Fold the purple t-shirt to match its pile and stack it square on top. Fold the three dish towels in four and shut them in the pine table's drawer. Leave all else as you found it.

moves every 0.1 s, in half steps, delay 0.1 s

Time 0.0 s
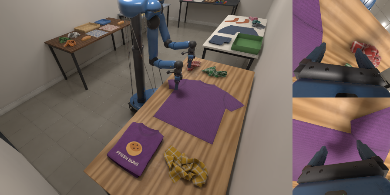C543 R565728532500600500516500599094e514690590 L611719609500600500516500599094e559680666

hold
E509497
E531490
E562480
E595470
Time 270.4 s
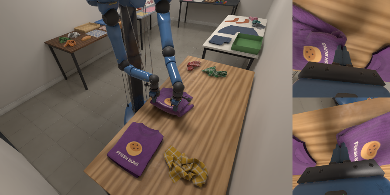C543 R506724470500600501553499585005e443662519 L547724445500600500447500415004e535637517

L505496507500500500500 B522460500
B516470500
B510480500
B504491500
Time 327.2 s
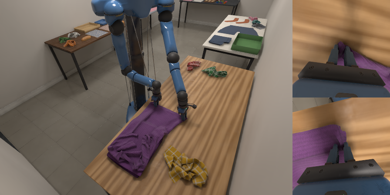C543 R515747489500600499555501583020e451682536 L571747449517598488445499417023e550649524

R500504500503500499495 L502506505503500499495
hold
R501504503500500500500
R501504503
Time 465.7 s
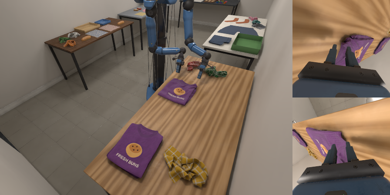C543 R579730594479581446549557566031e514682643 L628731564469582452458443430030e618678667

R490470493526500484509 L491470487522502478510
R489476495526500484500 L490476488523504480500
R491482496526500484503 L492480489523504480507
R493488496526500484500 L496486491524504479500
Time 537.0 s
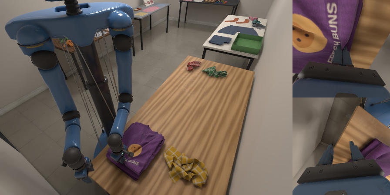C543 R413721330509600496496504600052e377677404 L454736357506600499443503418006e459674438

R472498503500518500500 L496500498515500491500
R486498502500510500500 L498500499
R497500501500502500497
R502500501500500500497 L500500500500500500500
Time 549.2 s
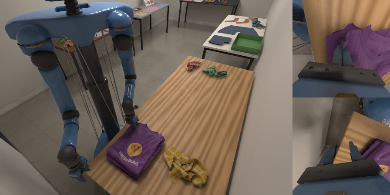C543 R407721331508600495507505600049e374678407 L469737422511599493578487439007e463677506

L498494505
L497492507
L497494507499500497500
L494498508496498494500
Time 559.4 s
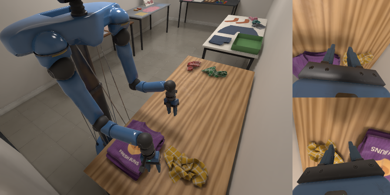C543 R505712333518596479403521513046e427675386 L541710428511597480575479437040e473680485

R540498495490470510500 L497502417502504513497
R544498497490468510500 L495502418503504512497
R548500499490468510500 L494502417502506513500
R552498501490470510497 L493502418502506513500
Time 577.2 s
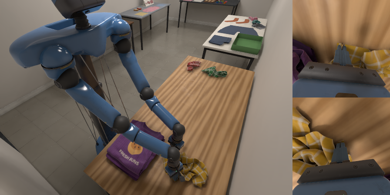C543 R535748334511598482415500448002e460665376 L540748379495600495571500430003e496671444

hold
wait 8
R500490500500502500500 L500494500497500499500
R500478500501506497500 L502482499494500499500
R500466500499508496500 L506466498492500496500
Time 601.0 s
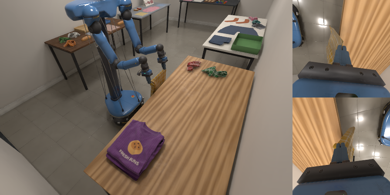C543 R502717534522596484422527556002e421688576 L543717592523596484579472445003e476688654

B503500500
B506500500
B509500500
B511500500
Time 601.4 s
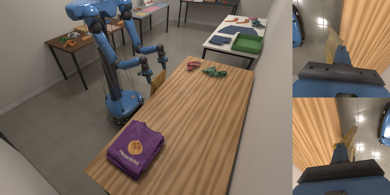C543 R503717534522596484422527556002e422688576 L544717591523596484579472445003e477688653

B514500500
B516500500
B518500500
B520500500
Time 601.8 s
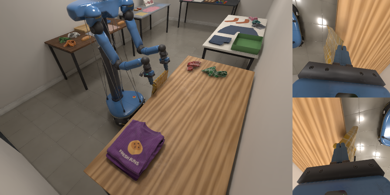C543 R508717530522596484422527556002e427688572 L549717587523596484579472445003e482688650

B522500500
B524500500
B526499501
B527499501
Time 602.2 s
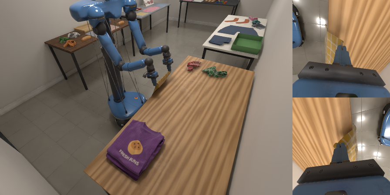C543 R516717525522596484422527556002e435688567 L557717582523596484579472445003e490688644

B529500500
B531500500
B532500500
B533500500
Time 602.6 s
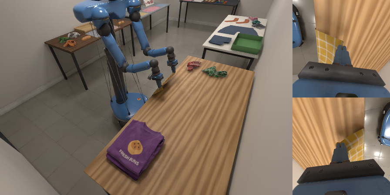C543 R528717516522596484421527555002e449688557 L569717574523596484579472445003e503688635

B534500500
B535500500
B535500500
B536499501
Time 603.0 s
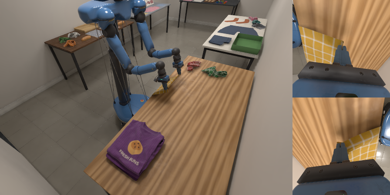C543 R539717508522596484421527555002e459688550 L580717566523596484579472445003e513688628

B536499501
B536500500
B536500500
B537500500
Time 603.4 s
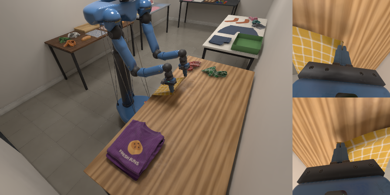C543 R553718499522596484421527555002e472688541 L593717557523596484579472445003e526688619

B536500500
B535500500
B534499501
B534499500
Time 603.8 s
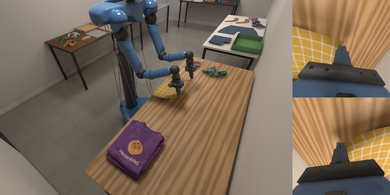C543 R566718490522596484421527555002e485688532 L607718548523596484579472445003e540688610

B533500500
B531500500
B529500500
B528500500
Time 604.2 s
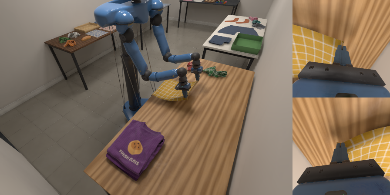C543 R578718481522596485421527555002e497688523 L619717539523596484579472445003e552688601

B527500501
B525500501
B523500500
B521500500
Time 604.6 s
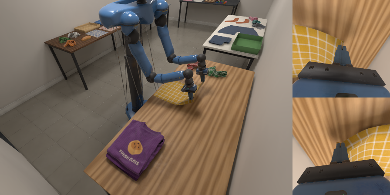C543 R588718475522596485421527555002e507688517 L629717533523596484579472446003e561688595

B519500500
B517500500
B514500500
B512499500
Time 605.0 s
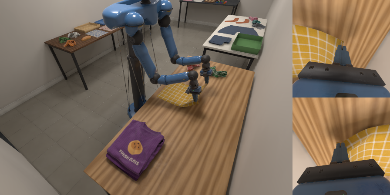C543 R596718470522596485421527555002e515688512 L636718527523596484579472446003e569688590

B510499500
B507500500
B504501500
B502500500
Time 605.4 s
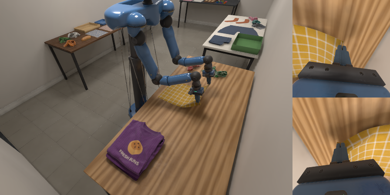C543 R599718467522596485421527555002e518688509 L640718525523596484579472446003e572688587

hold
hold
hold
hold
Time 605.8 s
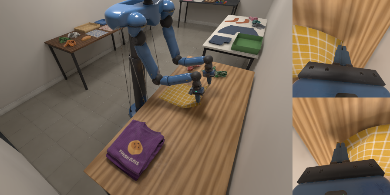C543 R599717467522596484421527555002e519688509 L640717525523596484579472446003e573688587

hold
hold
B495500500
B484500500
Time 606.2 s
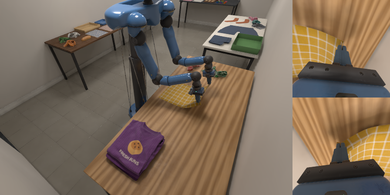C543 R599718467522596484421527555002e518688509 L640717525523596484579472446003e573688587

B470501500
B457501500
B447501500
B442501500
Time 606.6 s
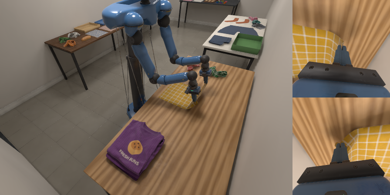C543 R591718473522596485421527555002e509688516 L631718531522596484579473445003e563688594

B441502500
B443502500
B449501500
B458501500
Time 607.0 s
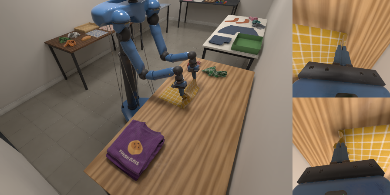C543 R568717490523596484421528555002e487688531 L608717547523596484579472446003e542688609

B470501500
B483500500
hold
hold
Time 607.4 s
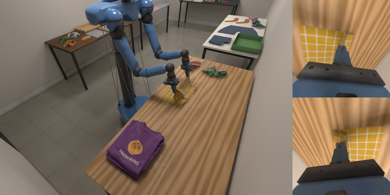C543 R556717499523596484421528555002e476688540 L596717556523596483579471446003e530688618

hold
hold
hold
hold
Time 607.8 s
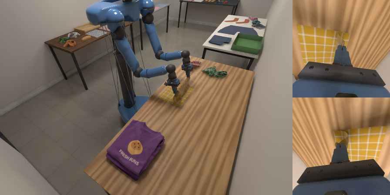C543 R558718497522596485421527555002e476688539 L598718555523596484579472446003e530688617

hold
hold
hold
hold
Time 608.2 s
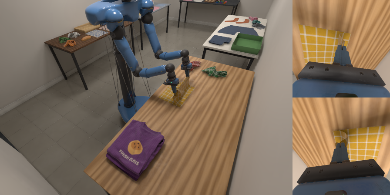C543 R556717498523596484421527555002e476688539 L597717555523596484579472446003e530688617

hold
hold
R490502510499500498500 L491502508499500498500
R481510518497500495500 L483510514497502495500
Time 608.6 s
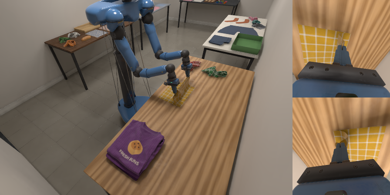C543 R557717498522596484421527555002e476688539 L597717555523596484579472446003e530688617

R471518525495502493500 L475518520495502493500
R464522529494502492500 L473522524497502492500
R464524529494502492500 L471526525496502491500
R466528528494502492500 L470530523494502492500
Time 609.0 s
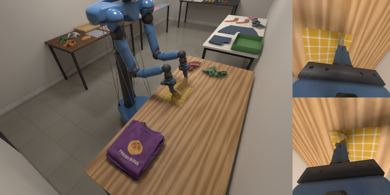C543 R550722503528594480424534555002e463694546 L592722560528594481576466445003e520693626

R468534527 L471532522
R466536525499500498500 L473536524
R467538523 L474540523
R470540520 L475540520
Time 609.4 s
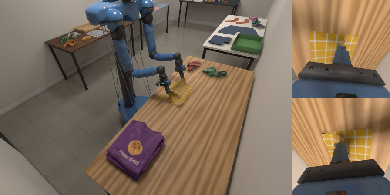C543 R543728509530593478425537555002e454696551 L586728565530593479575463446003e514695632

R478534517 L479532515
R486524512 L485524510
R492512506 L495512506
hold
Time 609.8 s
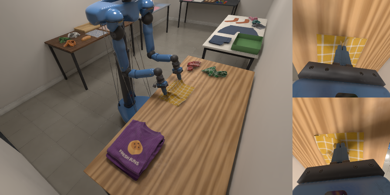C543 R538736513530593478425537555002e447697554 L581736568530593479575463446003e509696637

hold
hold
hold
hold
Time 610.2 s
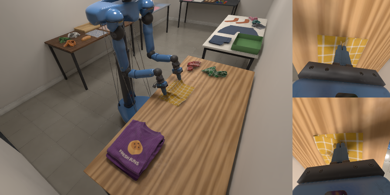C543 R538736513530593478425537555002e447697554 L581736568530593479575463446003e509696637

R495504503499500498500 L497502502499502498500
R490508507499500496500 L495506506499502496500
R486510512498500494500 L492510510498500494500
R485512513497502495500 L489514512495502493500
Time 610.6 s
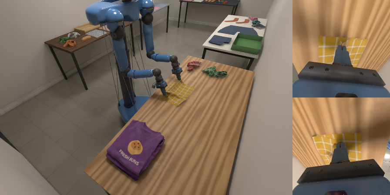C543 R537737514532592478426539555002e445697555 L581737569532592478574461445003e508697638

R485516513497502495500 L489516512495502493500
R488518511498502494500 L491518511497502492500
R490520510498500497500 L494520509
R490522507499500498500 L493522507
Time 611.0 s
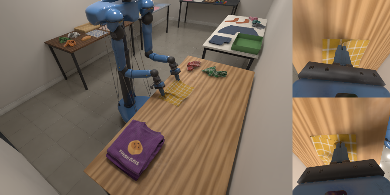C543 R534741516536590476428543555002e438697557 L578741572536590475571456445003e503697643

R493520505 L495520506
R495512503 L497514502
R497506502 L498506501
hold
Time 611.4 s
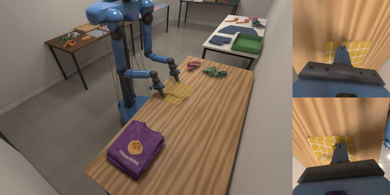C543 R532745517536590475429544555002e436697558 L578744572537590475571456445003e501697645

hold
hold
R500500500500500500510 L501504502500500500510
R500500500500500500508 L501504502500500500507
hold
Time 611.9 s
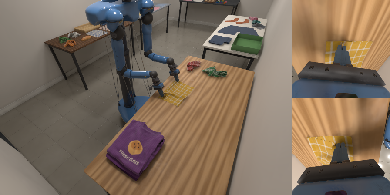C543 R532745518536590475429544555002e436697558 L578745573537589474571455446003e501697645

hold
hold
hold
R500500500500500500506 L499498498500500500507
hold
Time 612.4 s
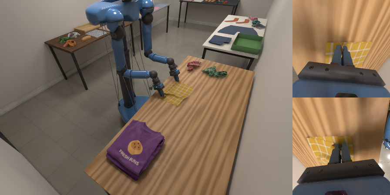C543 R532745518536590475429544555010e436697558 L578745573537590475571456445009e501697645

hold
hold
R500500500500500500506 L500500500500500500506
hold
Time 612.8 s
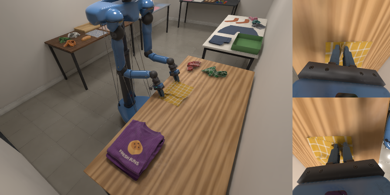C543 R532745517536590475429544555021e436697558 L578745572537590475571456445022e501697645

hold
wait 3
R495488503500500500503 L493490505500500500503
R488476508498500501504 L488478511501500502504
R485466510 L486466512
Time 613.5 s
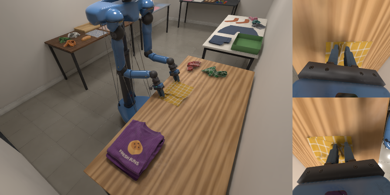C543 R532744518536590475429544555022e435697558 L577744573537590475571456445022e501697646

R487460509500500500503 L488460511501498502503
R491458504503500505500 L491458508503498505500
R492458498507500510503 L498458508507500510503
R493458493508500512500 L506460508508500512500
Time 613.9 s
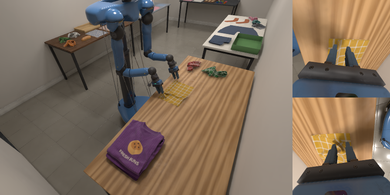C543 R529736520534591476428542555029e434697559 L574736575535591476572458445029e500697646

R491458487508500512503 L510458510509500513503
R488458482508500512500 L511458516509500513500
R485460481508500512500 L511458519508500512500
R489466484507500510500 L510466515506500508500
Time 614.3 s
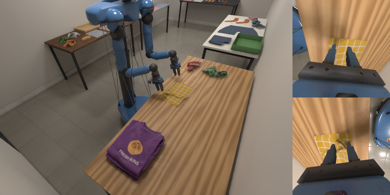C543 R527726517527595481425532557035e441697556 L576726578526595482576469443035e506697641

R491478487505500507500 L510478510505500507500
R495490493502500503500 L505490507
R501496497 L501496502
hold
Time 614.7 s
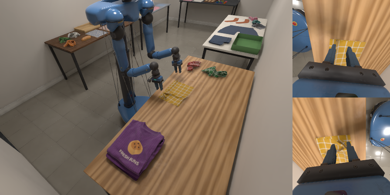C543 R525721514522596485423526558035e446697554 L578721580521597485577474442035e511696637

hold
R498500501
B505500500
B513500500
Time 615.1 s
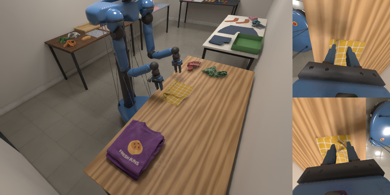C543 R525721514522597485423526558035e446697554 L578721581521597485577474442035e511696637

B522501499
B527501499
B530501499
B528501500
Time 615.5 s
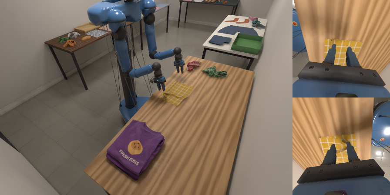C543 R531721510522596485423527558035e453697549 L585721576521597485577474442035e518696633

B524501500
B516500500
B507500500
hold
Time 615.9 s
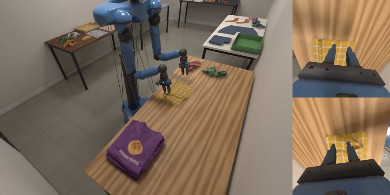C543 R541721503521597485423526558035e462697543 L595721569521597485577475442035e527696627

hold
hold
hold
hold
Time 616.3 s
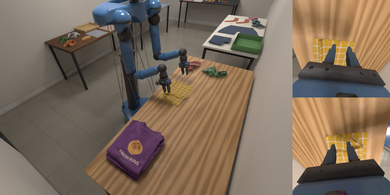C543 R540721504522596485423526558035e462697543 L594721570521597485577474442035e527696627

hold
hold
hold
hold
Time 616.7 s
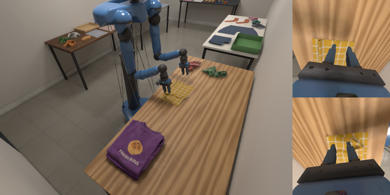C543 R541721503521597485423526558035e462697543 L594721570521597485577474442035e527696627

R513500494501500502500 L506500488501500502500
R527502483503500505500 L517502476502500503500
R541506474505502507500 L527504465505498507500
R548508472506502508496 L531508457506498508496
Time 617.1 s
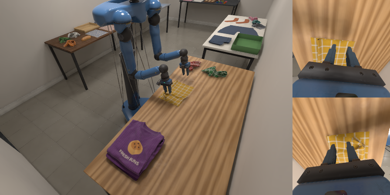C543 R543721502520597486423524559035e466697541 L596721567520597486577476441035e530696624

R551510472506500508500 L533510456506498508500
R548512474506500508495 L530512460506498508500
R545514477506502508500 L530514462505500507500
R545518477507502507500 L530516462503500508500
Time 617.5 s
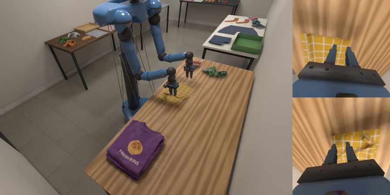C543 R556724495512599491422515560030e483692533 L604724557513599492580485442031e542691612

R543526478507502507500 L529524465504500509500
R540532480506502508500 L529532468507500510500
R530528487505502507500 L522530475505500507500
R519520492503502505500 L514520485502500503500
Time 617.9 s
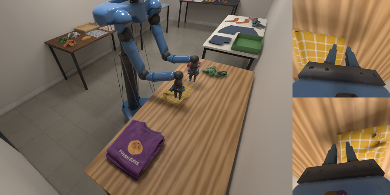C543 R565730490506600496422507562030e493688528 L610730549506600496581493441031e550686605

R509508496 L505508494501500502500
L500500500
hold
R498500501
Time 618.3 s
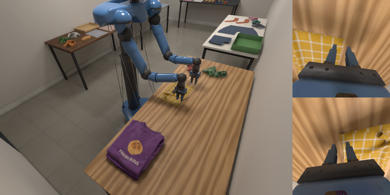C543 R567732489504600497422505563030e494687527 L612732548504600497581495441031e551685604

R500502500
R498508501 L502508499501500502500
R496516501501498502500 L503516498
R496524501502498503500 L502522496502500503500
